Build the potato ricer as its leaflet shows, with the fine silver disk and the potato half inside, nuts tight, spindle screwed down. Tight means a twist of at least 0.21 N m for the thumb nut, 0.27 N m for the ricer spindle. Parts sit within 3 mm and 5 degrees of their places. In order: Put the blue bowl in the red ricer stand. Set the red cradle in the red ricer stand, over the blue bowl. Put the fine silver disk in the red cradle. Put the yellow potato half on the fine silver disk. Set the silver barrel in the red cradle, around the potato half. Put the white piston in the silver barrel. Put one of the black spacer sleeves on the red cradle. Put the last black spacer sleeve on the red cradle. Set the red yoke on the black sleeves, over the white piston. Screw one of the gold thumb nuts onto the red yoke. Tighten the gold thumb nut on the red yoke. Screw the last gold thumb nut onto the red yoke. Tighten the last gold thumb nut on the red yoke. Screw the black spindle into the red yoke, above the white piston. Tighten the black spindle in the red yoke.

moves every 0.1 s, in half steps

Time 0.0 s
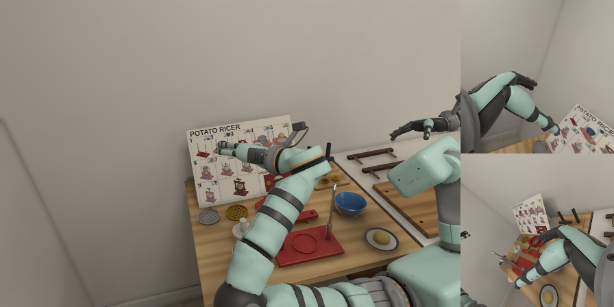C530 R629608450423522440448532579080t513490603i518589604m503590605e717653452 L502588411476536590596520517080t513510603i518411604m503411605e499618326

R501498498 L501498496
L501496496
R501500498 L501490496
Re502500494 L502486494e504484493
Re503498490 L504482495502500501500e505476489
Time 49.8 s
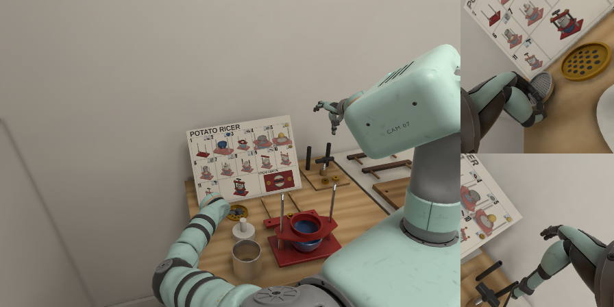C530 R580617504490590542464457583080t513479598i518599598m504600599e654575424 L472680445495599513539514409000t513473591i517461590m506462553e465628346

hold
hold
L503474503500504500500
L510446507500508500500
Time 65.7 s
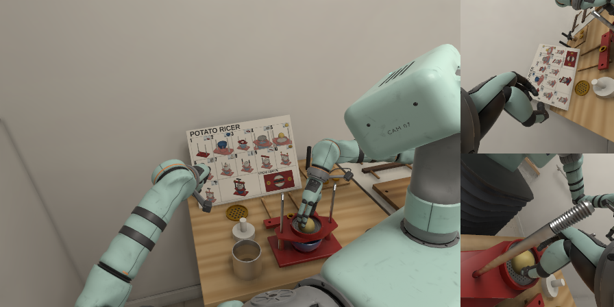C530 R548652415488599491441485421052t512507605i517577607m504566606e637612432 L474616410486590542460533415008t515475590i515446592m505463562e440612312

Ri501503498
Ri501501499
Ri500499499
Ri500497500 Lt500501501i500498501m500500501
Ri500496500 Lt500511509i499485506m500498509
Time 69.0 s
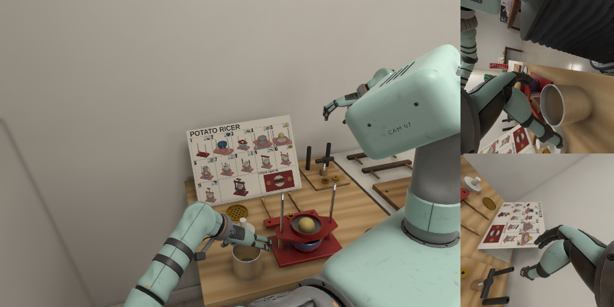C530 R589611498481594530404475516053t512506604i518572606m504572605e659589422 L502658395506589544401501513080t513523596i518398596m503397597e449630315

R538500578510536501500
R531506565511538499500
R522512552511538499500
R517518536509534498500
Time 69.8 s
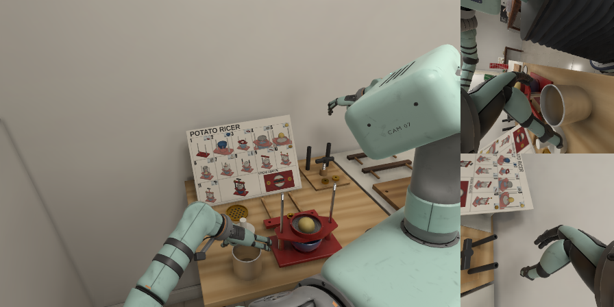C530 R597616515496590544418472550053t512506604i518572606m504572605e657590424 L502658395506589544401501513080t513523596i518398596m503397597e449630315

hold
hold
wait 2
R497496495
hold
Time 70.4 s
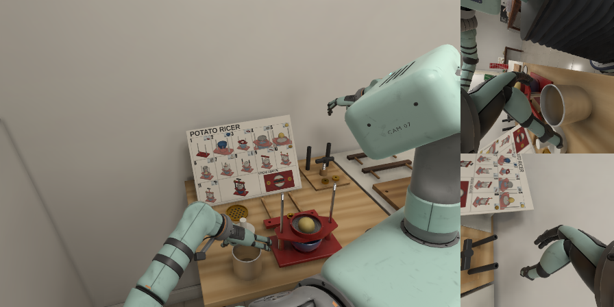C530 R597617515496590544418472550053t512506605i518572606m504572605e657590424 L502658395507589544401501513080t513523596i518398596m503397597e449630315

hold
hold
L500510500t500496503i500504503m500505503
L501522502t500495503
L501524504t500496503i500504503m500505503
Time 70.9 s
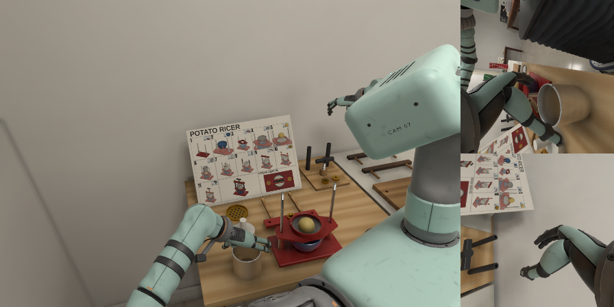C530 R597616515496590544418472550053t512506605i518572606m504572605e657590424 L502660395507589544401501513080t513521598i518400598m503401599e450632315

L499522504i500505503m500504503
L499520502t500499501i500505503m500504503
L499518502t500498501i500505503m500504503
L500512500t500498501i500505503m500505503
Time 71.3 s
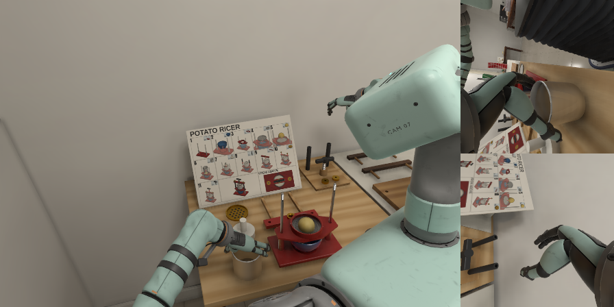C530 R597616515496590544418472550053t512506605i518572606m504572605e657590424 L502666397507589544401501513080t513518600i518406601m503406603e451635316

L501506498t500497501i500505503m500506502
Lt500496502i500505503m500506502
Li500505502m500505501
Lt500496502i501500500m500505500
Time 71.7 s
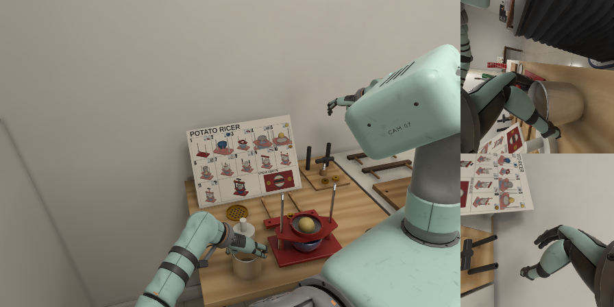C530 R597616515496590544418472550053t512506605i518572606m504572605e657590424 L502667397507589544401501513080t513514601i517411604m503412605e452635315

L498498499t500496502i500499500m500504500
Lt500496502m500505500
Lt500499501m500501500
Lt500491502i500507502m500503500
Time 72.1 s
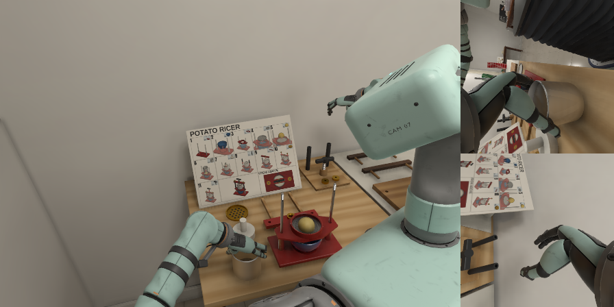C530 R597616515496590544418472550053t512506605i518572606m504572605e657590424 L502667397506589544401501513080t512513602i518409604m504415605e452635316

Lt501481504i500513504m500506501
Lt501473504i500518504m500509500
hold
Lt500471504i499518503m500513499
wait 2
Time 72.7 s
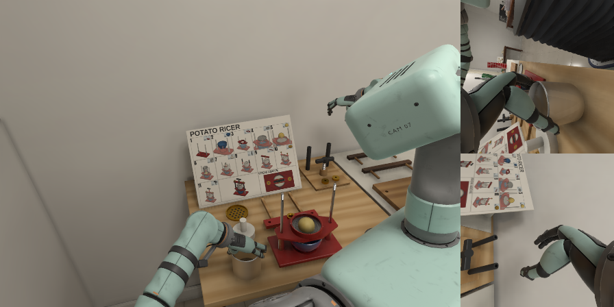C530 R597616514496590544418472550053t512506605i518572606m504572605e657590424 L502667397506589544401501513080t512510603i518416606m503417605e452635316

hold
L501500498500500500500
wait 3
L501492498
L501484498t501470504i500514503
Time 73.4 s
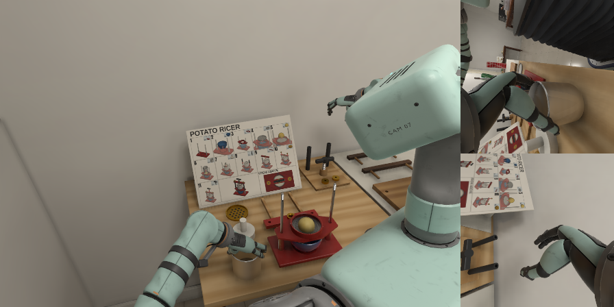C530 R597617515496590544418472550053t512506605i518572606m504572605e657590424 L502666397506589544401500513080t512510603i518416606m503417605e451635316

L501474498
L499468496
L499476496
hold
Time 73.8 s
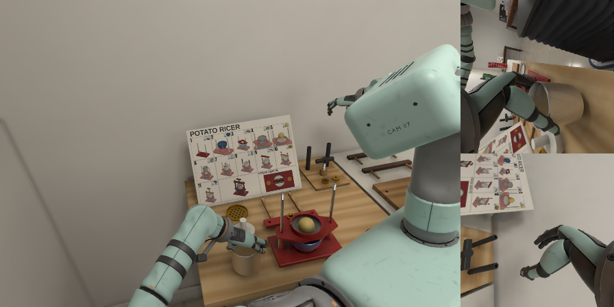C530 R597616515496590544418472550053t512506605i518572606m504572605e657590424 L502661397506589544401500513080t513510603i518414605m503417605e450632316

hold
hold
L502472492
L509446484e489480503
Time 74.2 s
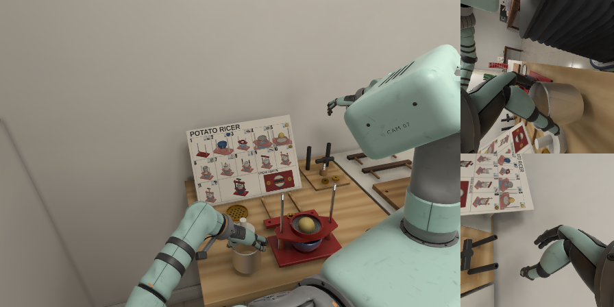C530 R597617515496590544418472550053t512506604i518572606m504572605e657590424 L502658396506589544401500513080t513510603i518414605m503417605e449631317

L518426474
L530414469
L544414465
L554418464498500499500
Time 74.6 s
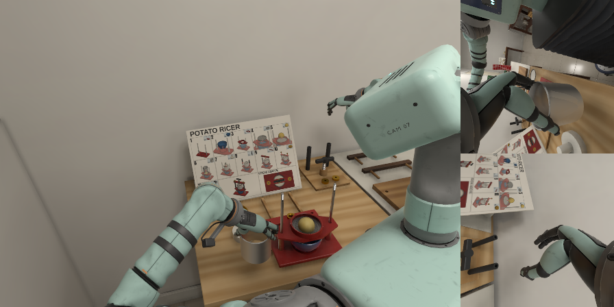C530 R597616514496590544418472550053t512506605i518572606m504572605e657590424 L510640389506589544401500512080t513510603i518414605m503417605e445622318

L564424466
L574432474
L584442485498502499500
L590452499
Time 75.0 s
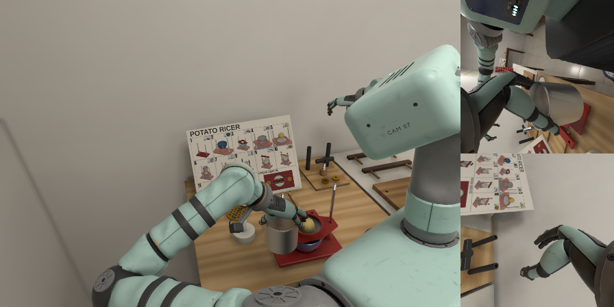C530 R597616515496590544418472550053t512506605i518572606m504572605e657590424 L527627385505590543401500513080t513510603i518414605m503417605e446612330

L589466524e549480591
L582480547499500498500e561494591
L569498566
R499496496 L554512578
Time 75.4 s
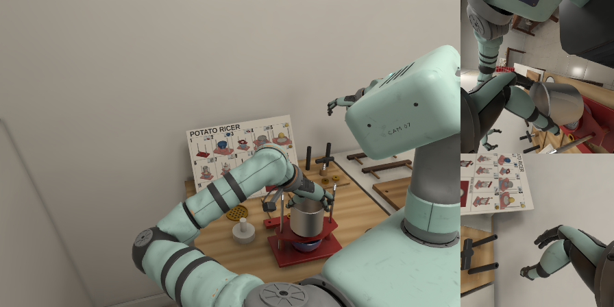C530 R597617515496590544418472550053t512506605i518572606m504572605e657590424 L544625398506591542401500513080t513510603i519414605m503417605e458609350

L536526583500500500500
L523536579
L510538559
L500534537
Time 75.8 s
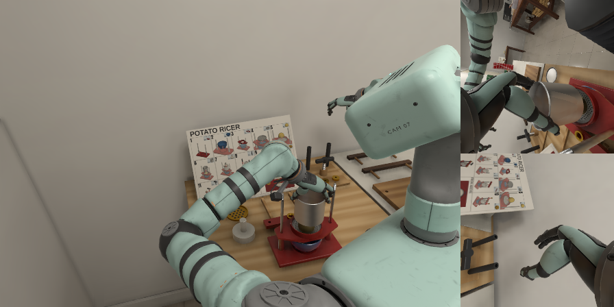C530 R597617515496590544418472550053t512506605i518572606m504572605e657590424 L549633413506591541401500513080t513510603i519414605m503417605e469613358

L495518517t501471504i498516503m501513500
L497504503
hold
hold
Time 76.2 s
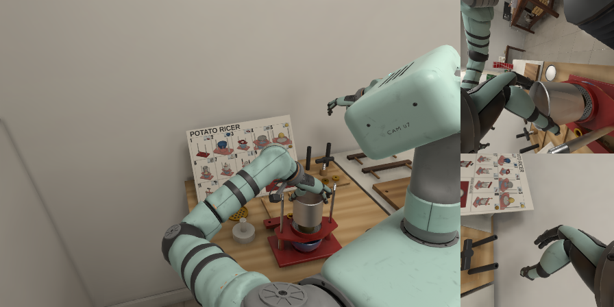C530 R597616514496590544418472550053t512506604i518572606m504572605e658590423 L548635415506591541401500513080t513510603i518415605m504417605e470615358

L499506496502500501500
L499516496504500501500
L499518496
L499516496t499471504i499514503
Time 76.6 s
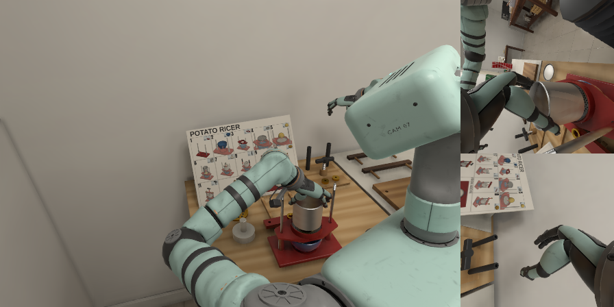C530 R597617515496590544418472550053t512506604i518572606m504572605e658590423 L548639415505590543401500513080t513510603i518415605m504417605e470617357

L499516498
L499516498
L499512496
L499508496
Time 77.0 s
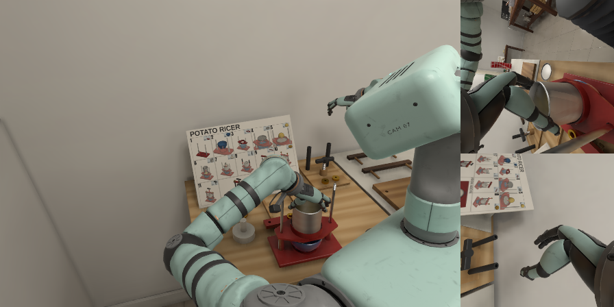C530 R597617515496590544418472550053t512506604i518572606m504572605e658590423 L548643415505590543401500513080t513510603i518414605m504417605e470620356

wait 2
L501498498
hold
Lt500478504i499511502m500510500
Lt500493502i500504501m500503500
Lt500501500i500499500m500499500
L499500498t500501500m500498500
Lt500500499i500498499m500497500
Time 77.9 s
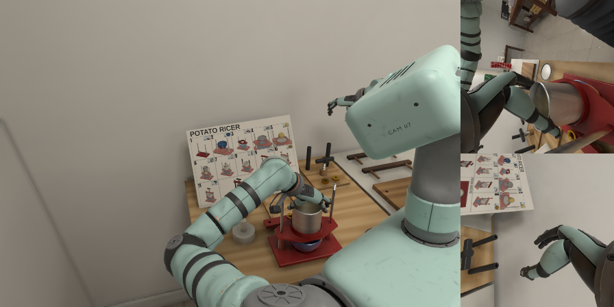C530 R597617514496590544418472550053t512506605i518572606m504572605e657590424 L549643415505590543401500513080t512513602i518413605m503417605e470621355

Lt500501499i500498499m500497500
L499498498t500504498i500494497m500493499
Lt500505497i500491495m500490497
Lt499505496i500490494m500492497
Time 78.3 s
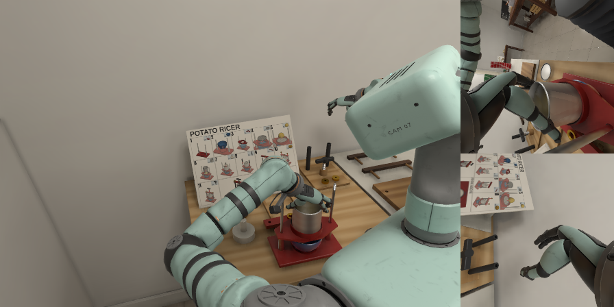C530 R597617514496590544418472550053t512506604i518572606m504572605e657590424 L548643415505590543401499513080t512518599i517409603m503409604e470620356

Lt501503498i500493495
Lt501500500i500498498
Lt501498501
Lt501496501
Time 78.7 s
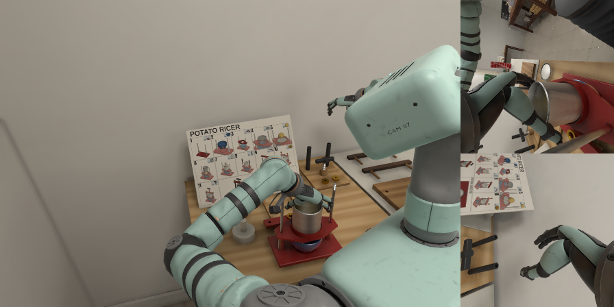C530 R597617515496590544418472550053t512506605i518572606m504572605e657590424 L548643415505590543401500513080t512520598i517404600m503405602e470621355

hold
Lt500498501
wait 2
L499478496t500496503i500505503m500506503
L499456496t500490505i500510505m500512503
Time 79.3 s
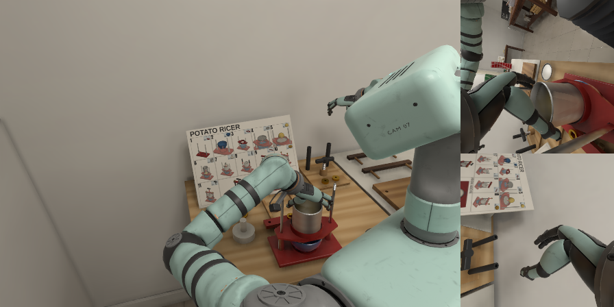C530 R597617515496590544418472550053t512506605i518572606m504572605e657590424 L548640415505590543401500513080t512515601i517407602m503408604e470619356

L499442498500496500500t500488504i500511504m500512502e499470510
L494430500501492498500t500487502i500511502m500511500
L478416504502486499500t500491501i500508501m500506500
L462408508502482499500t500496500i500506500m500506500
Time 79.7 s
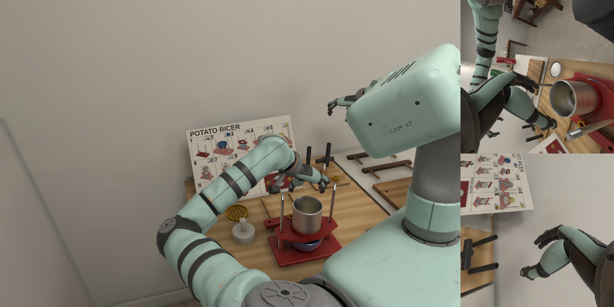C530 R597617515496590544418472550053t512506605i518572606m504572605e658590423 L545624416502590544400500505068t513501604i517420605m503420605e468610358

L440418512502480501500t500496500i500506500m500505500
L422438519504478501500i500502500m500501500
L410468524504478499500t500488500i500506500m500503500
L404496524502478499500t500498500i500502500m500501500
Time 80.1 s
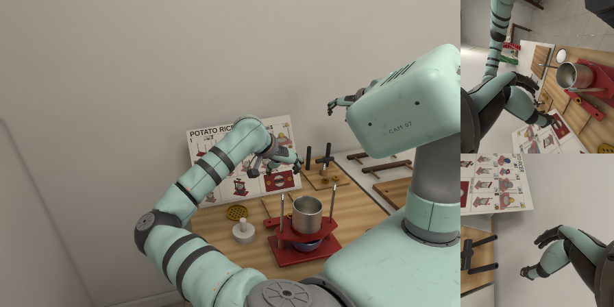C530 R597617514496590544418472550053t512506604i518572606m504572605e657590423 L527614421495589546401501488056t513494605i517426605m503424605e460601353

L408526523502480501500t500491500i500507500m500505500
L417550520504480501500t500503500i500498500m500500501
L429568517504482501500m500499500
L442582514503484503500t500505500
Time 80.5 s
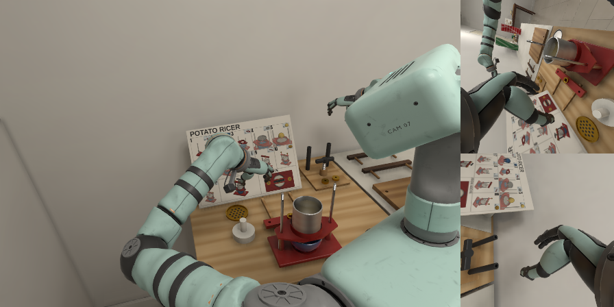C530 R597617514496590544418472550053t512506605i518572606m504572605e658590423 L509627426488588546403501474057t513495605i517425605m503425605e454609345

L455592510501486502500e501566473
L467596505502486501500e508570473
L479598502502488501500e512566474
L485594500502490501500e517558478
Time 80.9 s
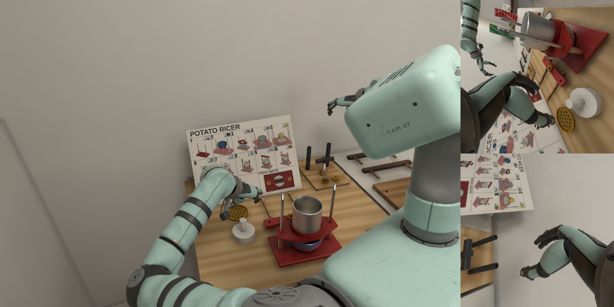C530 R597617515496590544418472550053t512506605i518572606m504572605e658590423 L502649428484588545406501465059t513496605i517425605m503424605e455623338

L492576498502492501500
L499552498501494502500
L499526498
L499506498
